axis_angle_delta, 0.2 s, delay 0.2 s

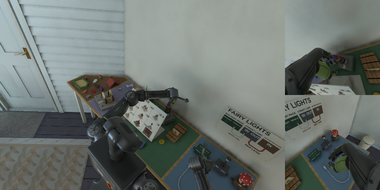R 443 -321 1121, 47 39 -79, 41 -89 -20, 6, tips 15 37 124, 24 57 126, 6 57 125, -10 40 66, -21 39 60. L 671 98 1132, -5 7 -100, -94 -34 2, 20, tips 15 -29 124, 23 -64 126, 6 -64 125, -10 -40 66, -21 -39 59. Base. Camera -190 -318 2102, 54 47 -70, 70 -71 7

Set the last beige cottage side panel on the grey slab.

right position: 0.0 0.0 0.0; rotation: -0.24 -0.96 0.14 0.1; gripper: 0.6; thumb: 0.0 0.0 0.0; index: 0.0 0.0 0.0; middle: 0.0 -0.1 0.0; ring: 0.0 0.0 0.0; little: 0.0 0.0 0.1
left position: 0.5 -6.9 -8.6; rotation: -0.22 -0.09 -0.97 11.9; gripper: 1.9; thumb: 0.0 0.0 0.0; index: 0.0 0.0 0.0; middle: 0.0 0.0 0.0; ring: 0.0 0.0 0.0; little: 0.1 0.0 -0.1
base: 0.0 0.0 0.0
